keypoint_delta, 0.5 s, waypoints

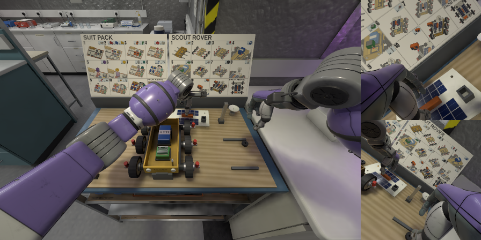R 231 292 291, 0 100 0, -2 0 100, 19, tips 15 24 124, 16 71 125, 7 44 74, -10 40 66. L 34 413 489, 3 100 -1, -14 0 -99, 32, tips 15 -23 125, 24 -70 126, 6 -70 126, -10 -40 66. Base. Head 0 45. Camera 1322, 0 70 71, 100 0 0

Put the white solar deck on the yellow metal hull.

R500500500t500500500i500500500m500500500r500500500 L502513504503499504498499496t500499500i500501500m500501500r500500500
